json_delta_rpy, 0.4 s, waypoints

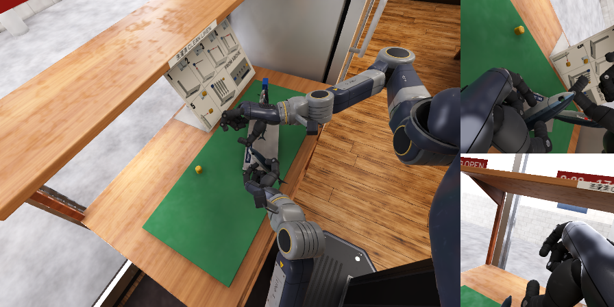R 488 -62 239, 48 63 -60, 71 12 69, 22, tips 17 21 106, 16 73 108, 6 43 74, -10 40 66, -21 39 60. L 394 -68 182, 30 -95 -5, -75 -27 61, 13, tips 18 -28 107, 17 -66 108, 7 -45 63, -10 -43 56, -22 -42 51. Base. Camera 262 223 695, 36 -43 -83, -85 -51 -10

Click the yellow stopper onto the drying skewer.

{"right": {"position": {"x": 48.0, "y": 17.2, "z": -40.0}, "rotation": {"roll": -6.0, "pitch": 18.3, "yaw": -15.5}, "thumb": {"thumb_x": 0.1, "thumb_y": 0.3, "thumb_z": 0.6}, "index": {"index_x": 0.0, "index_y": 0.1, "index_z": 0.0}, "middle": {"middle_x": 0.0, "middle_y": 0.0, "middle_z": 0.1}, "ring": {"ring_x": 0.0, "ring_y": 0.0, "ring_z": -0.5}, "little": {"little_x": 0.3, "little_y": 0.0, "little_z": 0.1}}, "left": {"position": {"x": 17.2, "y": -18.9, "z": -15.0}, "rotation": {"roll": 5.3, "pitch": -20.2, "yaw": 3.7}, "grip": 0.00, "thumb": {"thumb_x": -0.3, "thumb_y": -6.1, "thumb_z": -2.8}, "index": {"index_x": 1.0, "index_y": 6.1, "index_z": -3.0}, "middle": {"middle_x": 0.0, "middle_y": 0.5, "middle_z": 0.7}, "ring": {"ring_x": -0.3, "ring_y": 0.6, "ring_z": 0.3}, "little": {"little_x": 0.4, "little_y": 0.0, "little_z": -0.1}}, "base": {"forward": -0.3, "left": -0.1, "turn_left": 0.0}}
